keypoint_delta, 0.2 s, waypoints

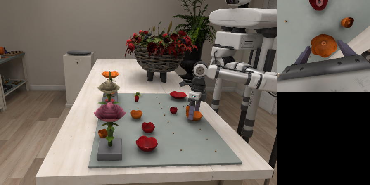R 288 434 947, -1 100 0, 51 0 86, 91. Base. Camera 1381, 1 33 94, 100 -4 0

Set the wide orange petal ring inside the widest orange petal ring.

R500500500504500506496500494 B500500500
